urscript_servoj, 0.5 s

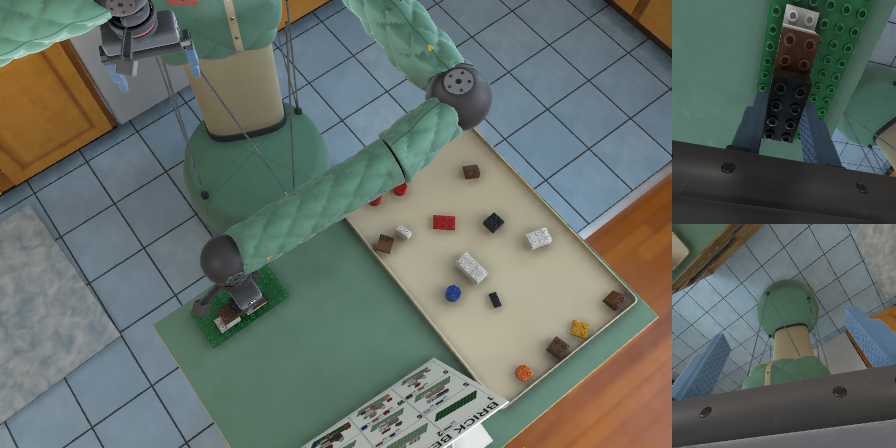R joints 115 40 -75 125 -56 103 -88, 488 -83 451, 1 0 -100, 0 -100 0, 110. L joints 93 23 -100 97 91 -82 7, 766 -45 72, 0 1 -100, -92 -39 0, 31. Torso joints 665. Camera 1204 78 1335, -40 7 -91, 22 97 -3
servoj([2.0094, 0.7037, -1.3089, 2.1887, -0.9808, 1.7922, -1.5442]) # right
rq_move(0) # right
servoj([1.6237, 0.3951, -1.7376, 1.6852, 1.5932, -1.4225, 0.1140]) # left
rq_move(184) # left
set_torso([0.665])

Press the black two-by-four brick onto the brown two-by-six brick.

servoj([2.0149, 0.7013, -1.3037, 2.1808, -0.9727, 1.7998, -1.5449]) # right
servoj([1.6396, 0.3956, -1.7464, 1.6897, 1.6065, -1.4184, 0.1156]) # left
rq_move(207) # left
set_torso([0.658])
